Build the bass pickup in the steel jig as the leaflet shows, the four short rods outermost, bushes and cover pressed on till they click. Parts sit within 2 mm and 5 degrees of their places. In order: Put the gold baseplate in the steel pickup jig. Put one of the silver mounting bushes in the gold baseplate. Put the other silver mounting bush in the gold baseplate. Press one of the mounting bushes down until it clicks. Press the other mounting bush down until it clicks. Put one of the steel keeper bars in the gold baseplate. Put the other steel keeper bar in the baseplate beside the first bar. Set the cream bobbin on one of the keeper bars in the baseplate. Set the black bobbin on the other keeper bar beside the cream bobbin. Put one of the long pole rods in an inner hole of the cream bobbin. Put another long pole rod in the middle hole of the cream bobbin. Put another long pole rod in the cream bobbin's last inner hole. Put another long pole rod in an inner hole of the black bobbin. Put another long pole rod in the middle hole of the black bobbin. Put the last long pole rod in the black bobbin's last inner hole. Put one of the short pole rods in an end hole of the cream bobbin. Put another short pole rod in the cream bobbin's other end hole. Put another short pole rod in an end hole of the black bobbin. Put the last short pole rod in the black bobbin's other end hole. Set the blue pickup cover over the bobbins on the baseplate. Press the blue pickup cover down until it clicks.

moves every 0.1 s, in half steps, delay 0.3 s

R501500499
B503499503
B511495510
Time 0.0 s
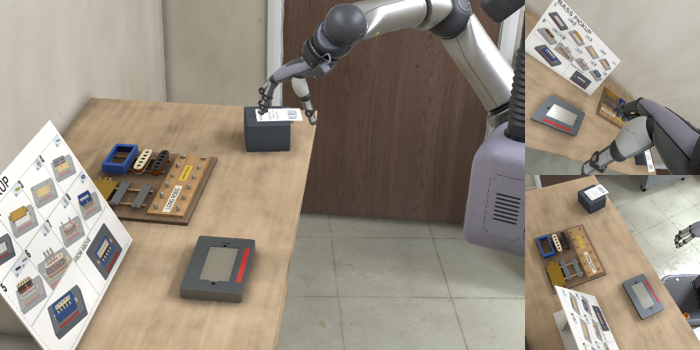C527 R512654603500600500412500548081t513490603i518589604m503590605r489590602e587620644

B523490519
B535485529
R491502508 B544481537
B552479544
B557477549
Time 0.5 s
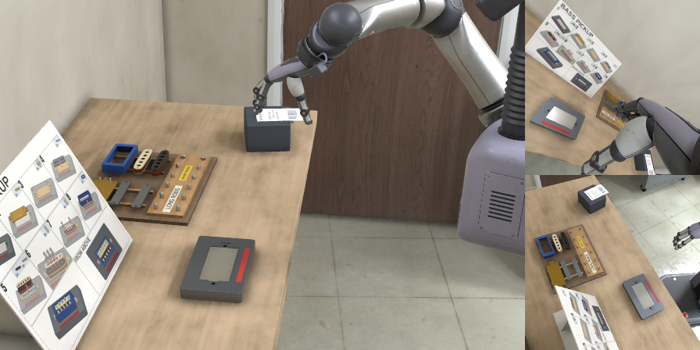C527 R509653603500600500410500544081t513490603i518589604m503590605r489590602e583620647

B561476552
B562475552
B560476551
B556478548
B550480542
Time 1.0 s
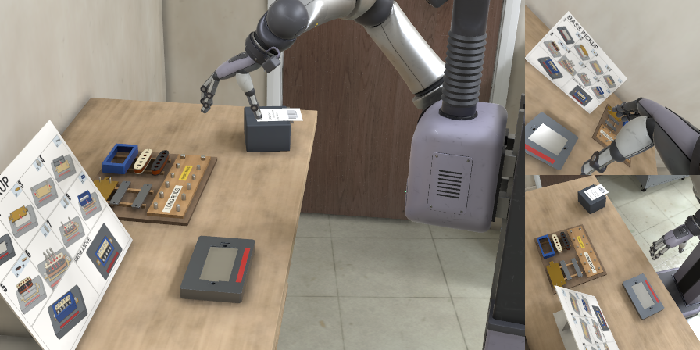C527 R485654607500600500404500528081t513490603i518589604m503590605r489590602e553620662

B541483535
B531487527
B520491518
B509496508
hold
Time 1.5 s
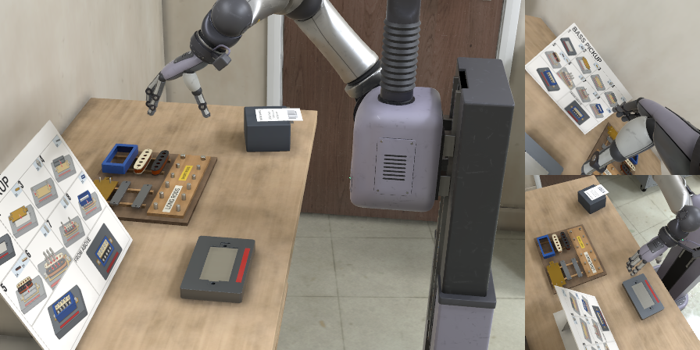C527 R463654606500600500401500513081t513490603i518589604m503590605r489590602e521620671

hold
hold
hold
hold
R500500500
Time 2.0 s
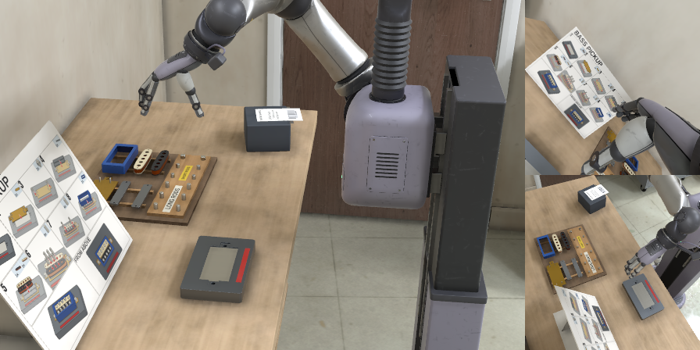C527 R461653605500600500401500511081t513490603i518589604m503590605r489590602e514620672

hold
hold
hold
hold
R487502506497500500500
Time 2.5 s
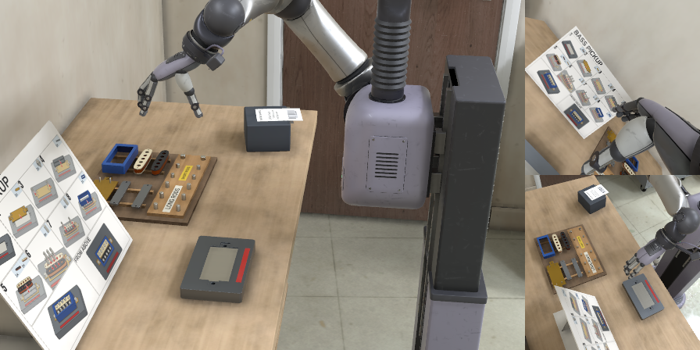C527 R461654605500600500401500511081t513490603i518589604m503590605r489590602e514620672

R453512529494500500500
R402530567490500501500
R350562617486502502500
R312606671486504502500
R303654720490508504500e446616619
R321696755500508503500e459632624
R363722765510508502500e477632618
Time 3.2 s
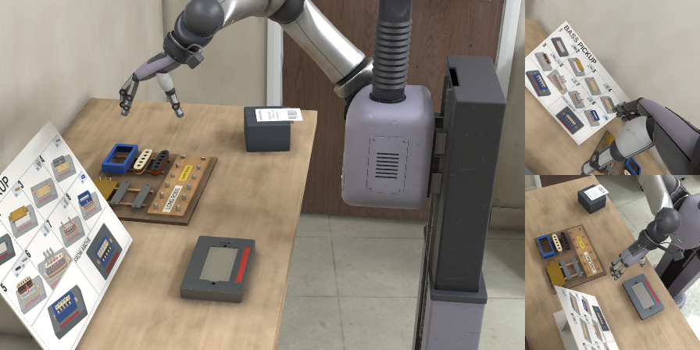C527 R448658614500600495401500511081t513490603i518589604m503590605r489590602e510625679

R412718745516506499500e494618600
R457680696517504498500e505594577
R485620627
R498562564
hold
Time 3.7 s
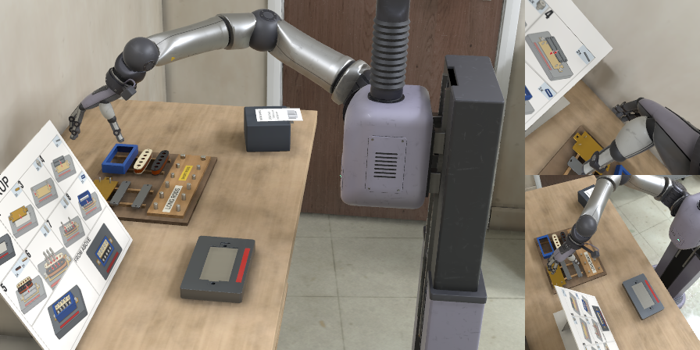C527 R415695662499600494401500516081t513490603i518589604m503590605r489590602e502649702

hold
hold
R501498499
hold
hold
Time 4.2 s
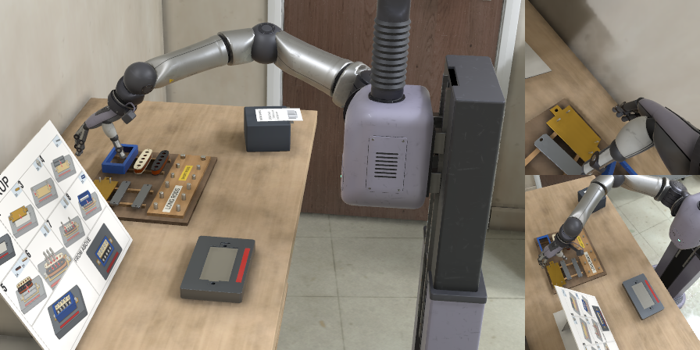C527 R413711679500600499401500517081t513490603i518589604m503590605r489590602e504657708

hold
R503494494
hold
hold
hold
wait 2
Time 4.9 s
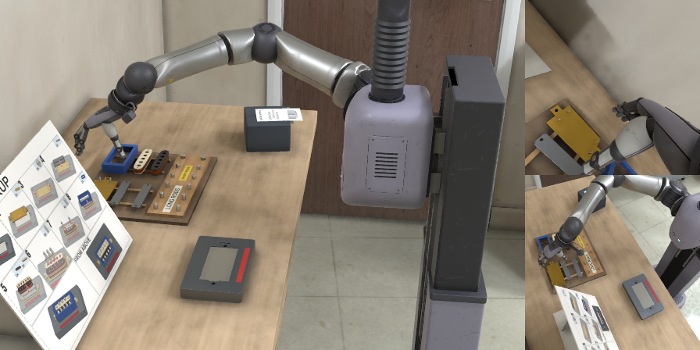C527 R413710679500600499401500517081t513490603i518589604m503590605r489590602e504657709

Rr500498500
Ri501500500m501500500r500479500
Ri502500500r501453487
Rm502500500r502449465
Rr502465454
Rr501488467
Rr501498484
Rr500500495
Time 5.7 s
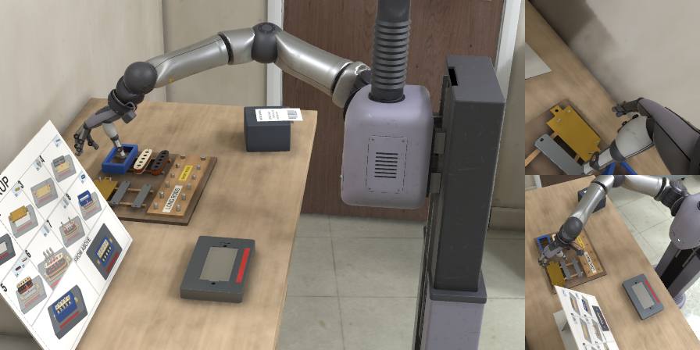C527 R413710679500600499401500517081t513490603i519589604m504590605r490546591e504657708

R500500497t500504501i500492501m500495500
R492514488t500512501i500485501m500488500
R484530482t500511501m500488500
R483558481501498499500t500512500i500496500m500488500
R487574485t500504500i500497500m500495500
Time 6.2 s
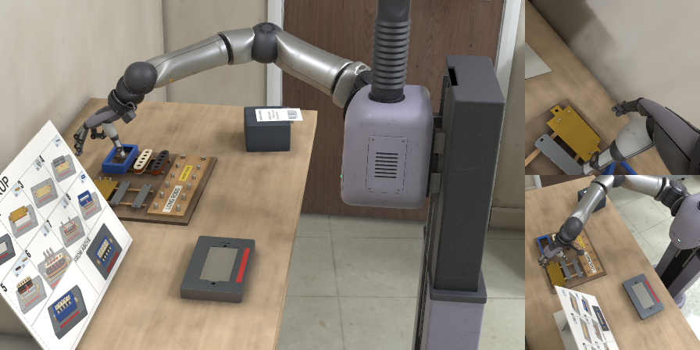C527 R413710679500600499401500517081t513490603i520587605m505589605r492534556e504657708

R495574491t500501500i500499500m500499500
R499558496t500513500i500491500m500494499r500500499
R501532499t500502500i501500500m500499500r501500500
Rt500515499i500494500m500492499r500500499
R501502499t500496500i500503500m500501501r500500501
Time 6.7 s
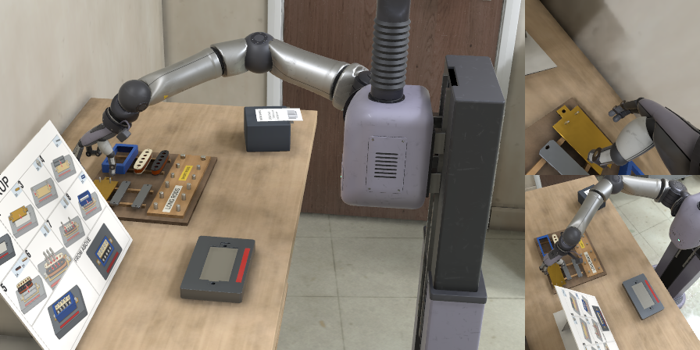C527 R410721676501600500401501516059t513503605i520574605m505575605r491534556e500662705

Rm500501500
hold
hold
Rm500501500
Rr500500499
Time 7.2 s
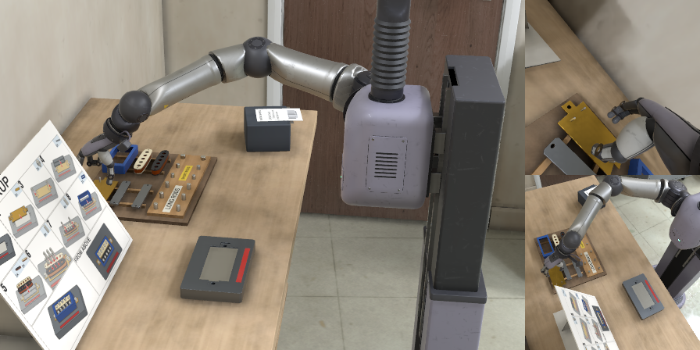C527 R410726676500600500401500516050t513509605i520572606m505571605r492534556e499664704

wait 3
R503510497
R503522497501498501500
R503530497
R502530496
R502520496500500500500
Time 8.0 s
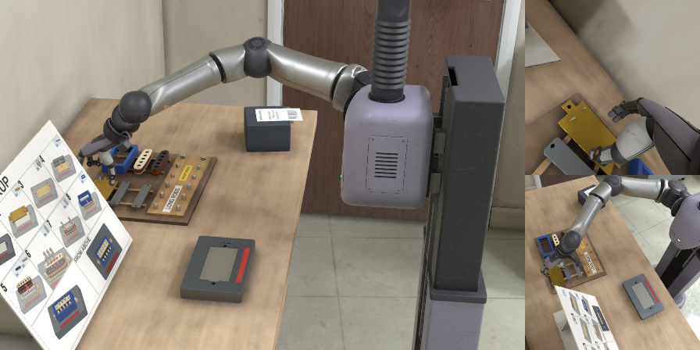C527 R410726676500600500401500516055t513506605i520573606m505573605r492534555e499664704

hold
hold
R501498499
hold
hold
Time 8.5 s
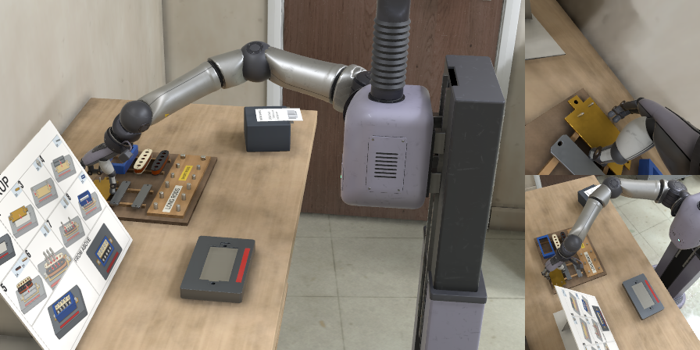C527 R410731676500600500401500515055t513506605i520573606m505573605r492534555e499666704

Rt500504500i500496500m500495500
hold
R503498500i500496500m500495500
Rt500504500i500495500m500495500
Rm500495500
Rt500504500i500495500m500495500
Rt500504500i500495500m500495500
Rt500499500i500495500m500501500
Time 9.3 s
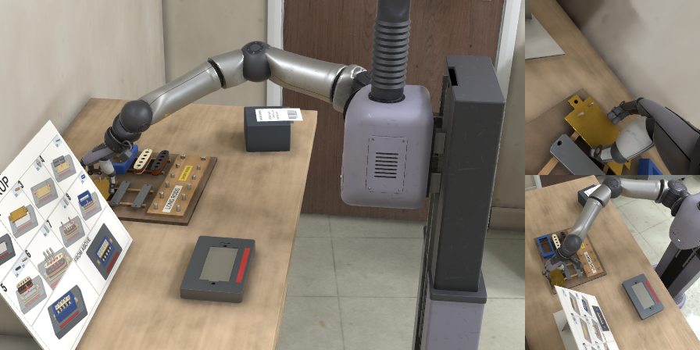C527 R410731676500600500401500515047t513509605i520569606m505568605r492534555e499666704

Ri500494500
Ri500494500m500501500
Rt500507499i500497499m500496499
Rt501514498i499495498m500492498r500500498
Rt501520497i499492498m500490498
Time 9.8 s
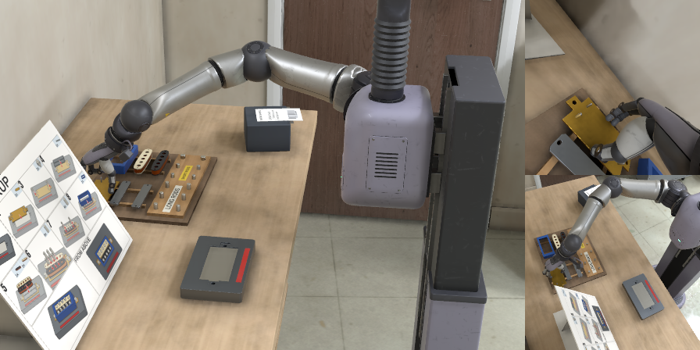C527 R410731676500600500401500515042t513510605i520563606m505566605r492534555e499666704

Rt501515498i499493499m500494499r500500497
R500500497t501511498i500493499m500494499
Rt500508498i500493499m500494499r500500498
Rt500507498i500493499m500493499r500500498
Rt500506498i499494499m500494499r500500498
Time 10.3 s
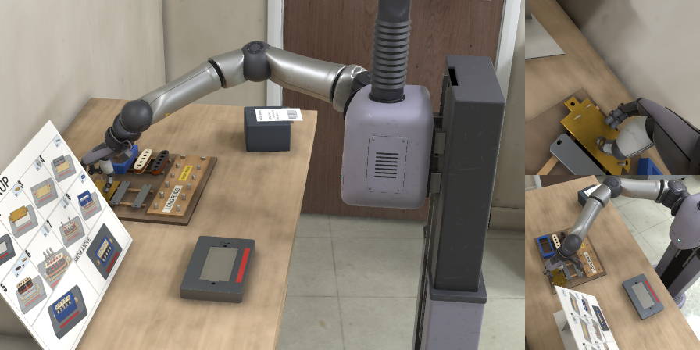C527 R410731676500600500401500515019t513525603i519555604m505557604r492534553e499666704

Rt500505499i499495499m500495499r500500498
Rt500504500i500496500m500496500r500500498
Rt500503500i500497500r500501498
Rt499494504i501502502m500501503r500500506
Rt499495504i501501502m500500503
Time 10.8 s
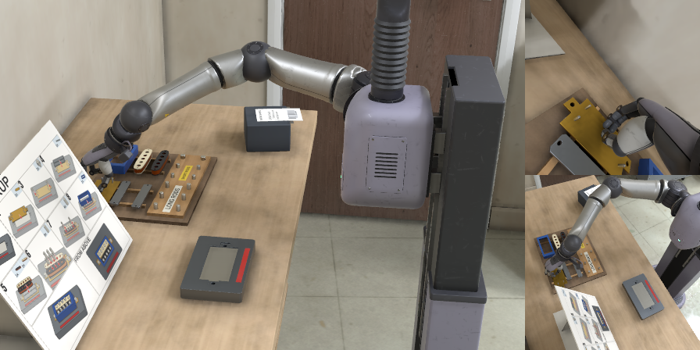C527 R410731676500600500401500515000t514535600i519546603m505549602r492534550e499666704

Rt499497503i501500502m500499502
Rt500501501i501498501m500497501
Rt500503500i500496500m500495500
Rt500504500
Rm500497500
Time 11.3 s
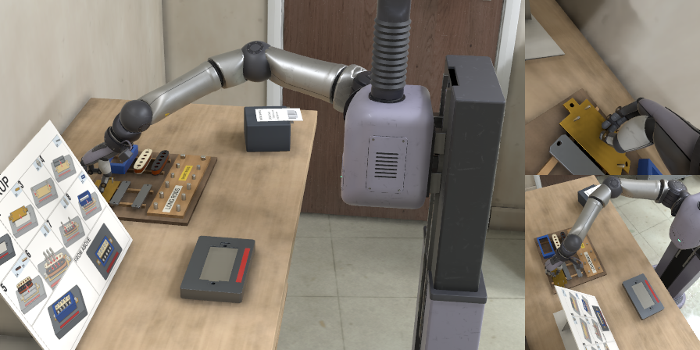C527 R410731676500600500401500515002t513532604i520546605m505547605r492534555e499666704

Rt500503499i499498499m500498499
Rt501510496i498494498m499495497r500500498
Rt502516493i498491497m499492496
Rt502516493m499492496r500500497
hold
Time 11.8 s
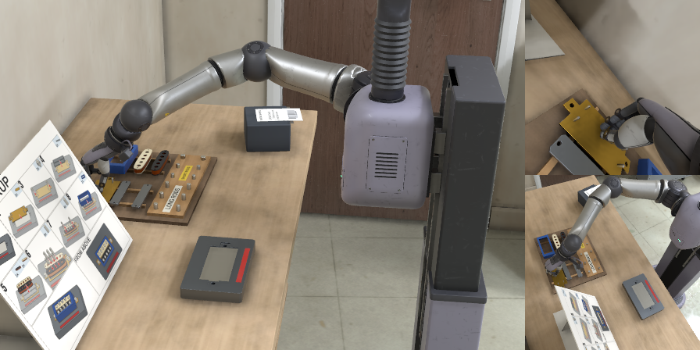C527 R410731676500600500401500515000t513535604i520543605m505543605r492534555e499666704

Rr500500498
Ri497493497r500500498
Rr500500498
Rr500500498
Rr500500498
Rt501507497i499496498m500497498r500500498
R501496499t501504499i500499499m500500499
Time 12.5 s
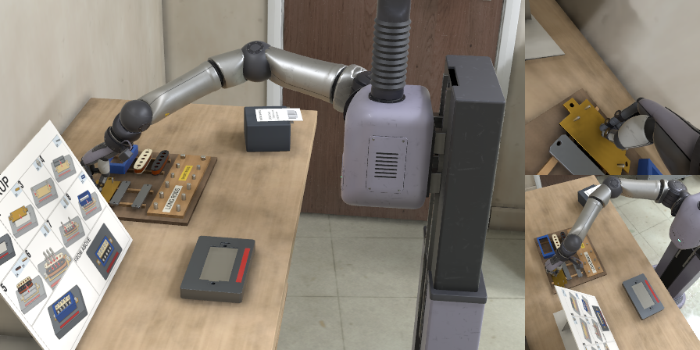C527 R410731676500600500401500515000t513537603i520541605m505540604r492534551e499666704

R504486499t500490501i502511502m501513502r500500502
R509478498t499475501i503524502m500524502r500499505
R517476498500500497500t499469501i500532501m500527502
R527480497500500494500i499523499m500523500r500500505
R531488496499500493500t501487500i498512498m500513499
R534492496498500491500
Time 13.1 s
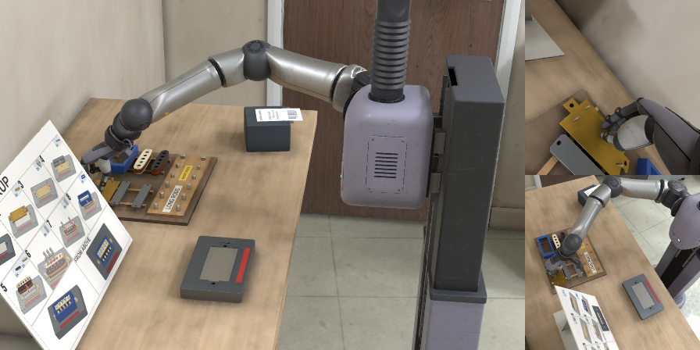C527 R410730676500600500401500515008t513530604i521550607m505551606r492534551e499665704

R534496496499498490500
R536498495499498490500
R536498497499498490500
R536496497499500490500
R536496497499500490500
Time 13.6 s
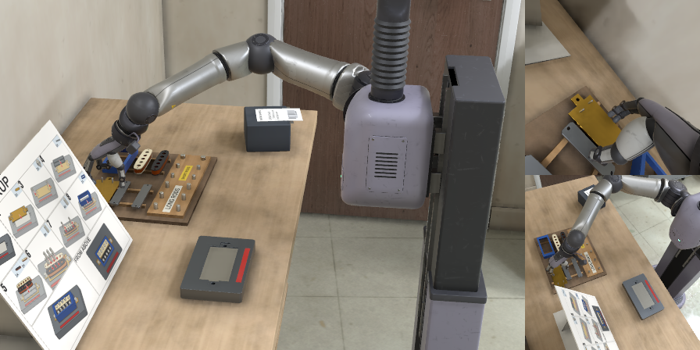C527 R416727676505600499401505515055t513505605i520573605m505573605r492534556e502663707

R534498496
R531502496499500496500
R524504497
R516504497
hold
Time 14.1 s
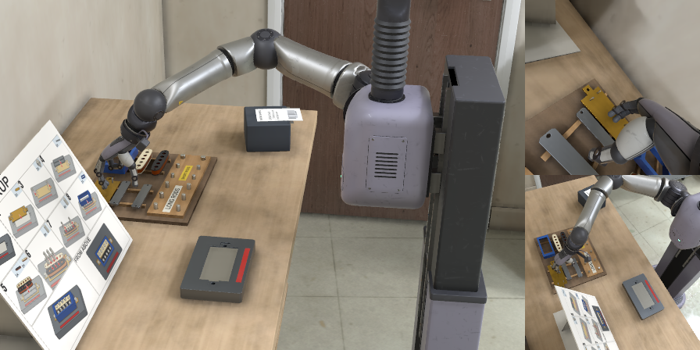C527 R423727675512599498402512514056t513505605i520573605m505574605r492534556e504661711

hold
hold
R501498499
hold
hold
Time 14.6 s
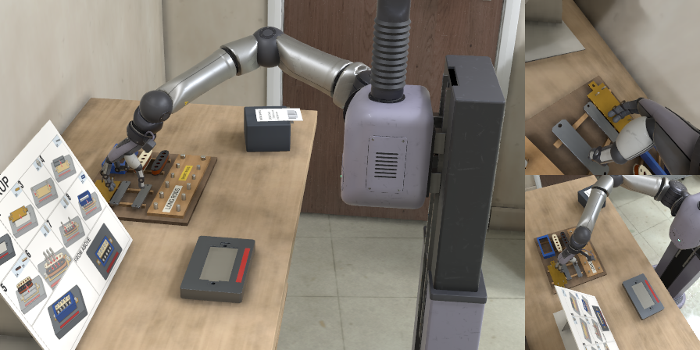C527 R426728675512599498402513514056t513505605i520573605m505574605r492534556e505661712

R500498500
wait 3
R503502497
R504506496
R507508496
R509506498
R509504498
R510502496
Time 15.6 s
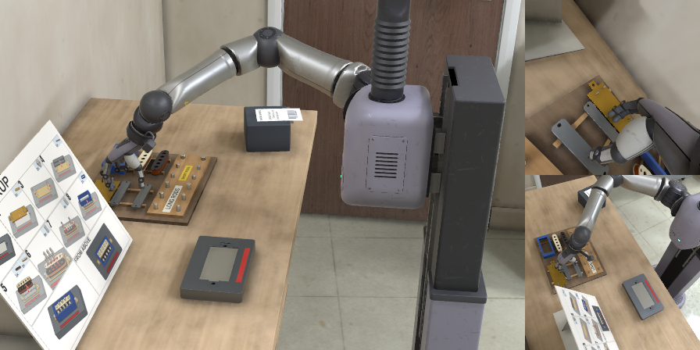C527 R426728675512599498402513514056t513505605i520573605m505574605r492534556e505661712

R511500498
R513500496
R513500496m500499500
R513502496
R510500496
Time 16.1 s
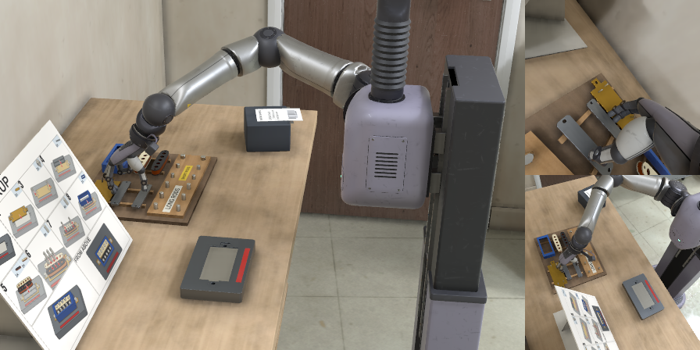C527 R428730675512599498402512514056t513505605i520573605m505574605r492534556e506661713

R509500498i499500500
hold
hold
R500494497
R496490498
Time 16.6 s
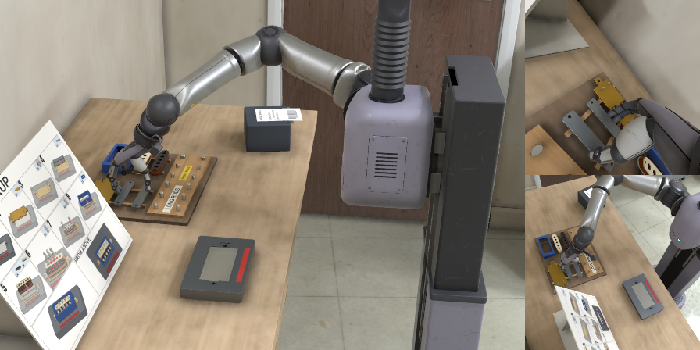C527 R430730675512599498402512514056t513505605i520573605m505574605r492534556e507660714

R487478498
R477470499501500501500
R462472500501500507500
R446482500502498511500
R436492501503498516500
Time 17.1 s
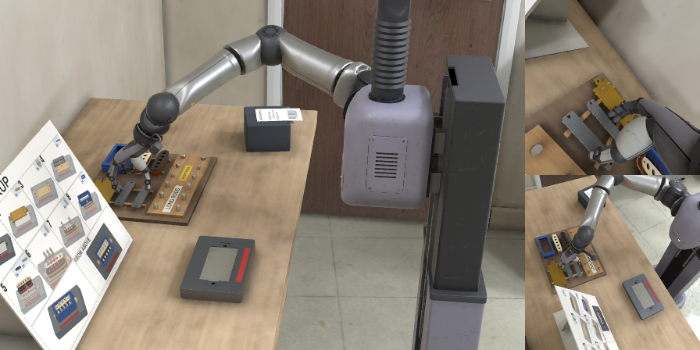C527 R429729675512599498402513514055t513505605i519573605m505573605r492534556e507660714

R433498501503498519500
R439500501503498516500
R452500501502500511500
R469500499
R485498498500500503500
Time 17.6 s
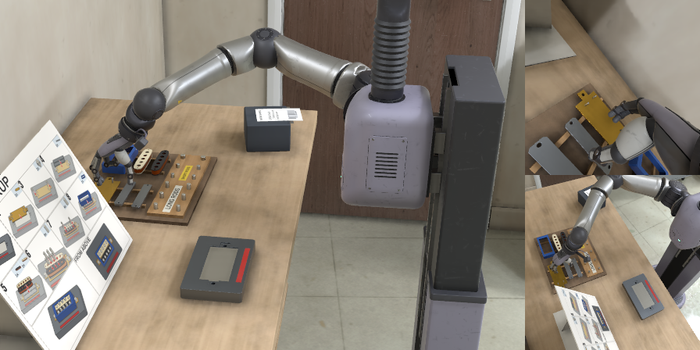C527 R419726675505600499401505514055t513505605i519573605m505573605r492534556e503661709

hold
hold
hold
hold
hold
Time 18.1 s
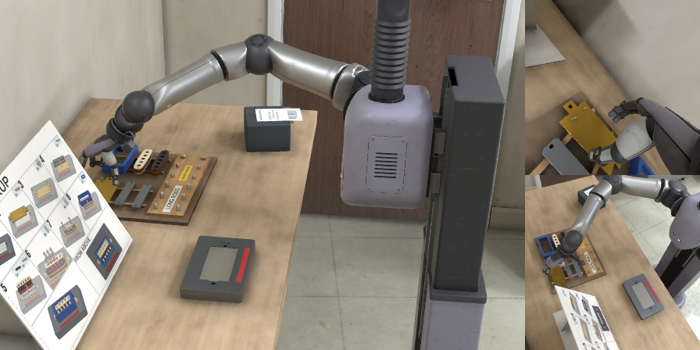C527 R412726676501600500401500513055t513505605i519573605m505573605r492534556e500663705

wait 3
R503510500
R503522500
R503532500
R501530499
R501520499
hold
hold
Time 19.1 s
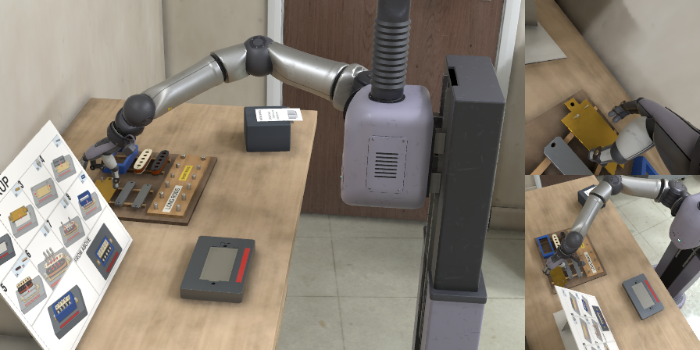C527 R412729676500600500401500513055t513505605i519573605m505573605r492534556e500664705

hold
hold
Rt500503500i501495500m500495500
hold
Rm500495500
Rt500498500i500499500m500501500
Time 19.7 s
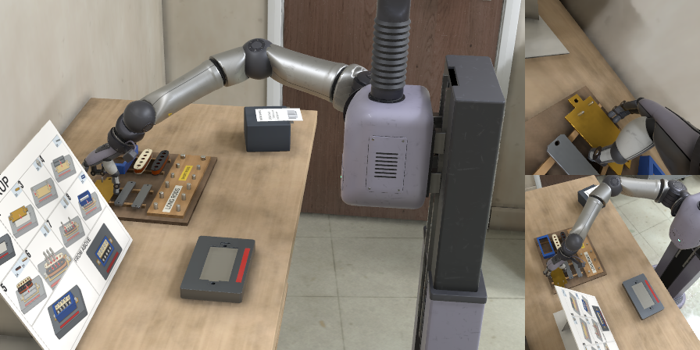C527 R412732676500600500401500513055t513505605i519573605m505573605r492534556e500665705

Rt500505500i499498500m500497499r500500499
Rt500506500i499497500r500500498
hold
Rt500506500i500496500m500496500r500500497
Rt500507499i500495500m500495500
Rt500508499i500495500m500494500r500500498
Rt500508499i500495499m500494499r500501498
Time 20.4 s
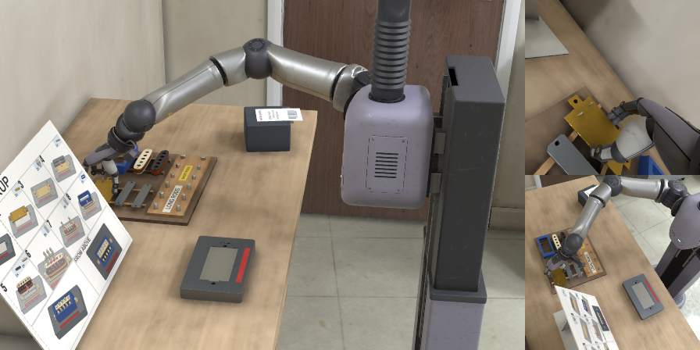C527 R412731676500600500401500513045t513510605i520568605m505567605r492534554e500665705

R500500497t500510499
Rt501511498i500496499m500493498r500501498
R500496497t501512498i500495499r500501498
R503480497t501514498m500493498
R504458496
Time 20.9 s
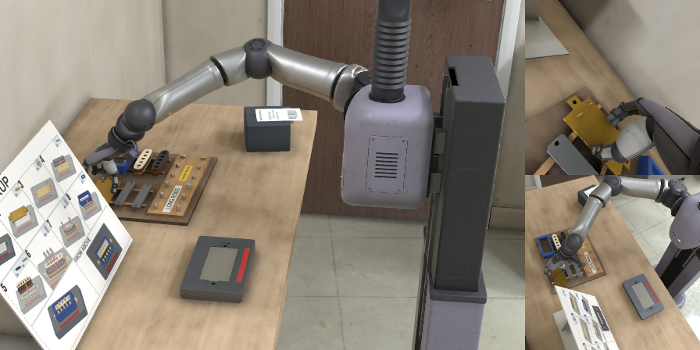C527 R412731676500600500401500513041t513511605i520564605m505566605r492535551e500665705

R515428489t501516497i499494499m500492498r500501498
R531410477
R560416459
R584438440
R601464427
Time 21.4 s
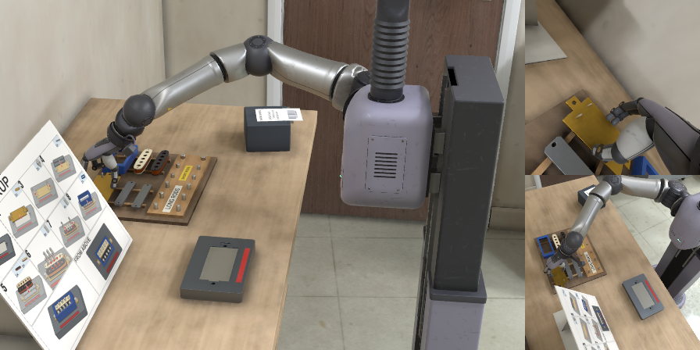C527 R412726676500600500401500513041t512511604i520564605m506566605r492536549e501662706

R609482420
R610492413e515476508
R609496409
R606498406
R602498404
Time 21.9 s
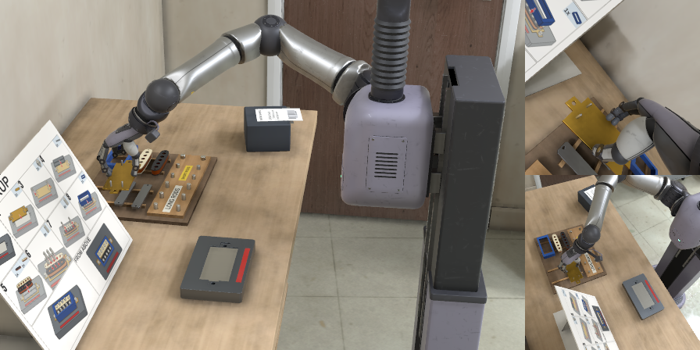C527 R428715664500600500401500513041t512511604i520564605m506566605r492536547e506652710

R600498401
R597498398
R594498396
R593498394
R589498392e469488418
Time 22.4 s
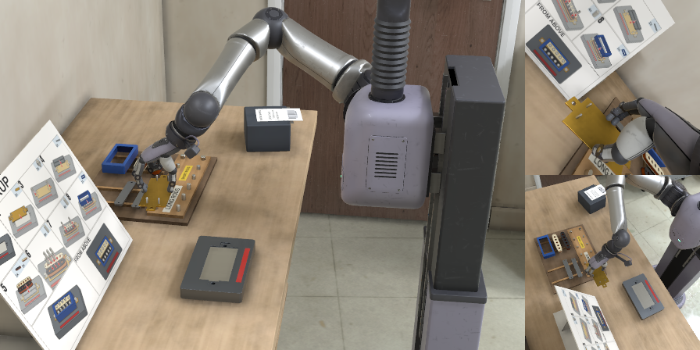C527 R449715645500600500401500513041t512511604i520564605m506566605r492536547e506648707

R586498389
R583500386
R579504388
R570526399
R558548415
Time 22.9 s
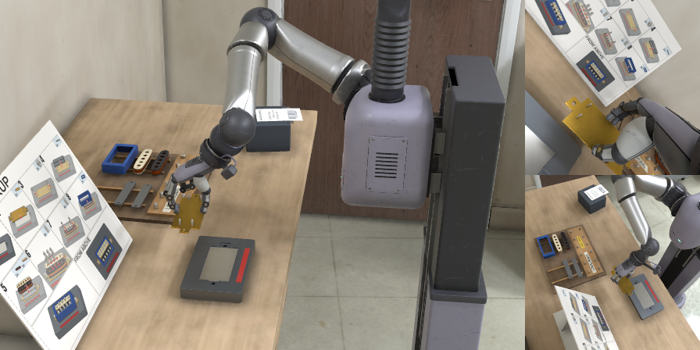C527 R467715624500600500401500513041t512511604i520564605m506566605r492536547e500644691

R538560444
R520558471
R508540490
hold
hold
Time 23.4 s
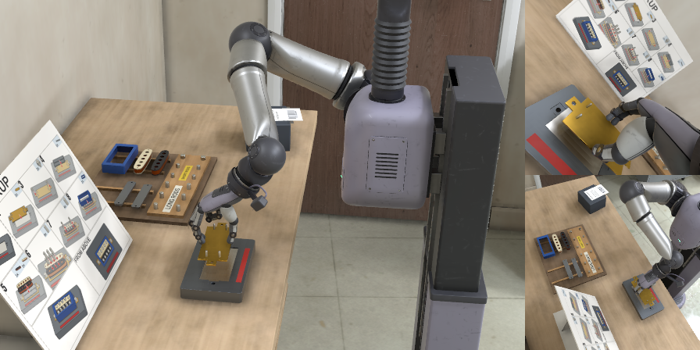C527 R480721604500600501401500513041t512511604i520564605m506566605r492536547e495646670

hold
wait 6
R500502500499502501500
R500506500
R500508500499504501500
R500508500499506501500
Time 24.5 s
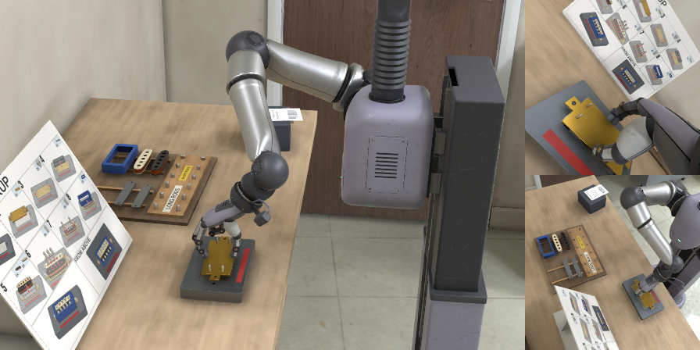C527 R481726603500600500401500513041t512511604i520564605m506566605r492536547e494648667

R500506500
R500506500
R500504500
R500504500
R500504500
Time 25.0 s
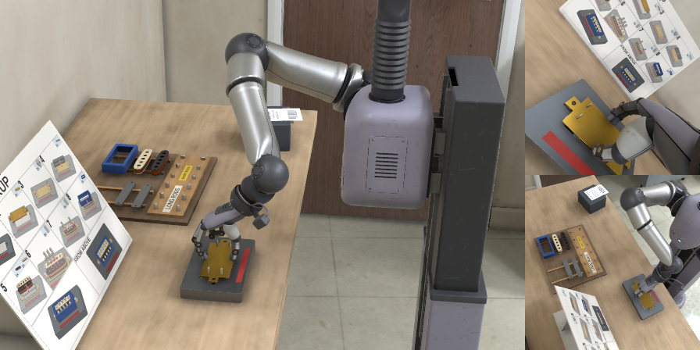C527 R480728603500600499401500516041t512511604i520564605m506566605r492536547e494649666

hold
hold
hold
hold
R503500500t502514498i500495499m499493498
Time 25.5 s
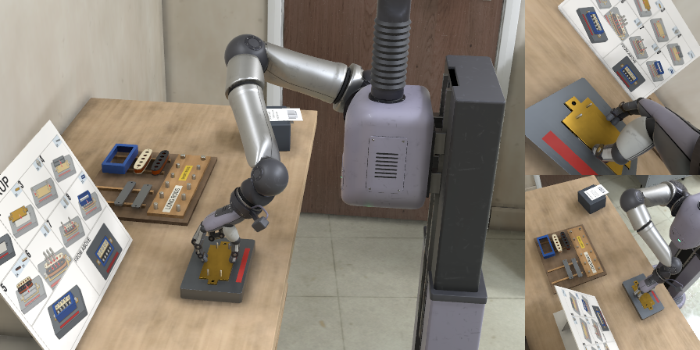C527 R480729603499600499401500516041t512511604i520564605m506566605r492536547e494650666

Rt501506499i500501500m499498499r500498503
Rt501497500i500507500m500505500r500498506
R501498499t501494500i500509500m500507500r500499506
Rr500499505
Rr500499503
hold
Rr500500501
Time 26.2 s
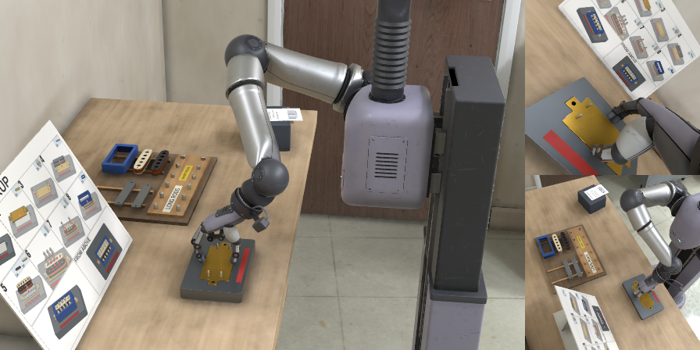C527 R480729603499600499401500516049t512509604i520571605m505571605r492535553e494650666

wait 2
R500480500t500510500i500490500m500492500
R500456503t500513500i500487500m500488500
R495430521t500512500i500487500m500488500e512466543
R488418546500504500500t500511500i500488500m500488500e518460567
R478432580500506500500t500509500i500496500m500495500e522466596
R468456607500506500500t500502500i500496500m500495500e527478613
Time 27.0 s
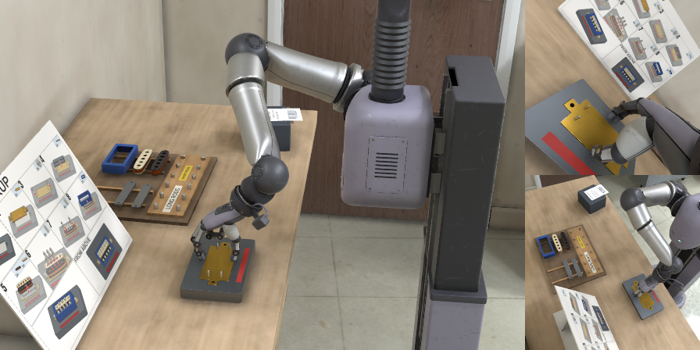C527 R480727603499600499401500516042t513512604i520566605m506567605r492534555e494648667

R464478624500508500500t500503500i500498500m500496500e532490628
R462492634500508500500m500498500
R468498637501510499500t501508498i499496499m500496499r500500498
R469500639501510499500t500502500i500499500m500499500r499500500
R474500637501510499500t500507498i500496499m500495499r500500499
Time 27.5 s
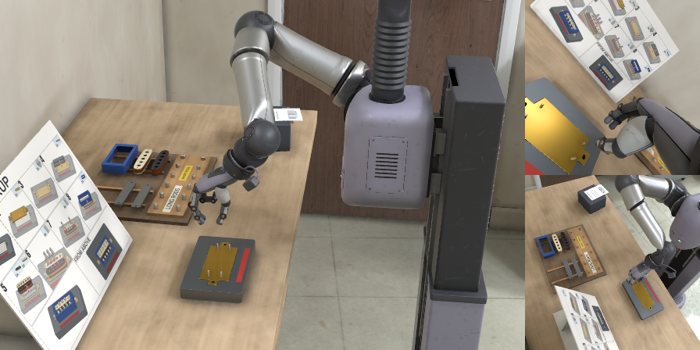C527 R476715619499600499402499519021t513522604i520556605m505556605r492534555e499643686

R475500639500510500500t499500500i500501500m500499500r500500501
R479500638501510501500t500498501i500501501m500501501e583528609
R481498639503512500500i500502501m500503501e588538603
R485498638503512500500t500497501
R486498640501512499500
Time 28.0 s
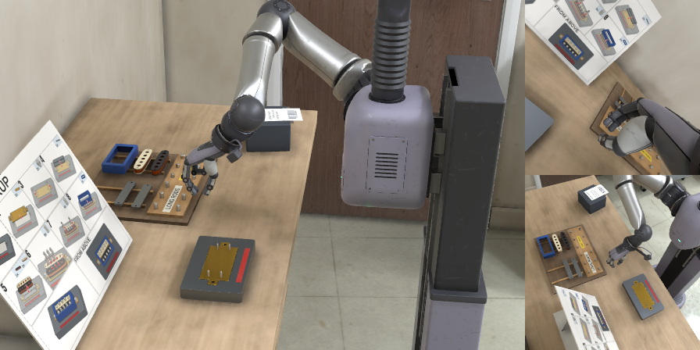C527 R469715648500600499403500526011t513529603i520552604m505552605r491534555e511644711

R489500640500510500500
R492500640500510500500
R495500640501510499500
R496500639501510499500
R499500639501508499500
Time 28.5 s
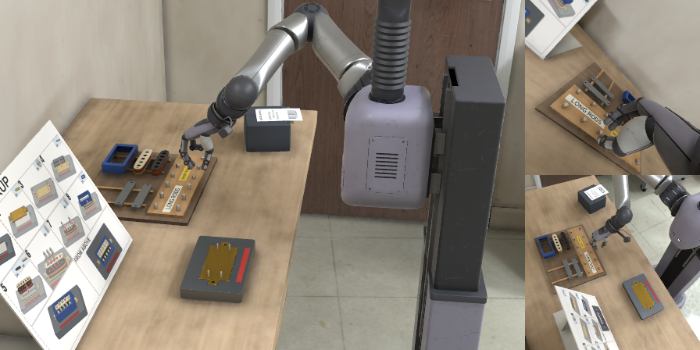C527 R466715677500600499406500534017t513525605i520554605m506554606r492534555e531653730

R502504636501508501500
R504530621501506501500
R505556598503506500500
R503570562
R501566531501502499500
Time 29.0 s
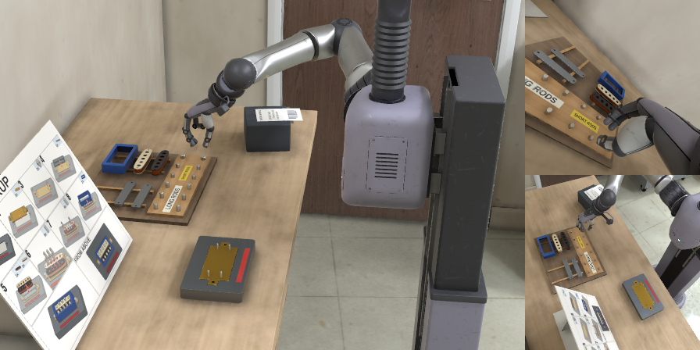C527 R465715706500600499408500539017t513525605i520554605m506554606r492534555e551665739

R501544510
hold
hold
R500500497
hold
